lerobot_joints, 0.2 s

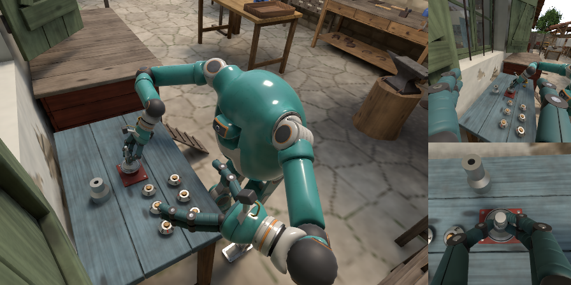R joints 79 57 -57 125 -130 92 -11, 506 -134 99, 55 1 -83, 2 -100 1, 16, tips 0 -17 145, 12 17 147, -12 16 146. L joints 53 65 30 83 -54 90 -123, 471 359 452, 35 -93 -7, -93 -36 2, 126, tips 0 75 145, 12 -74 147, -12 -74 147. Torso joints 451. Base. Camera 612 625 852, -41 -61 -68, -86 51 6
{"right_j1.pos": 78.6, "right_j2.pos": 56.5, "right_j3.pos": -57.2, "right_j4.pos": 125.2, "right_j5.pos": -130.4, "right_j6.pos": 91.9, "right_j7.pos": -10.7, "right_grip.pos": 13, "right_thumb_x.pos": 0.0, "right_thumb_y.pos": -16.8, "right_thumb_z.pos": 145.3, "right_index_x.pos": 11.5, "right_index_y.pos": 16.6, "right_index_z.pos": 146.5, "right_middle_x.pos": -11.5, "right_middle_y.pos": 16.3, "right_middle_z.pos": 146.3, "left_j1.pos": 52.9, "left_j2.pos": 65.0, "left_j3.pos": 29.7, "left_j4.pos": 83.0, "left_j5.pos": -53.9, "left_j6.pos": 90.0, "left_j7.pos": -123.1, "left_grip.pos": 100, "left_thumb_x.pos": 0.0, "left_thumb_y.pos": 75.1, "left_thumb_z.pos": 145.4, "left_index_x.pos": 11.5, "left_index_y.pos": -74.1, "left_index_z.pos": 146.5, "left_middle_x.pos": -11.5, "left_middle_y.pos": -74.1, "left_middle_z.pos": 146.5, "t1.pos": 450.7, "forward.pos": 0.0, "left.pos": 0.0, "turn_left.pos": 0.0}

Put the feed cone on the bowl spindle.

{"right_j1.pos": 78.5, "right_j2.pos": 56.5, "right_j3.pos": -57.3, "right_j4.pos": 125.2, "right_j5.pos": -130.5, "right_j6.pos": 91.9, "right_j7.pos": -10.7, "right_grip.pos": 16, "right_thumb_x.pos": 0.0, "right_thumb_y.pos": -19.3, "right_thumb_z.pos": 145.3, "right_index_x.pos": 11.5, "right_index_y.pos": 19.1, "right_index_z.pos": 146.5, "right_middle_x.pos": -11.5, "right_middle_y.pos": 19.3, "right_middle_z.pos": 146.3, "left_j1.pos": 53.0, "left_j2.pos": 65.0, "left_j3.pos": 29.7, "left_j4.pos": 83.0, "left_j5.pos": -53.9, "left_j6.pos": 90.0, "left_j7.pos": -123.1, "left_grip.pos": 100, "left_thumb_x.pos": 0.0, "left_thumb_y.pos": 75.2, "left_thumb_z.pos": 145.4, "left_index_x.pos": 11.5, "left_index_y.pos": -74.1, "left_index_z.pos": 146.5, "left_middle_x.pos": -11.5, "left_middle_y.pos": -74.1, "left_middle_z.pos": 146.5, "t1.pos": 450.7, "forward.pos": 0.0, "left.pos": 0.0, "turn_left.pos": 0.0}
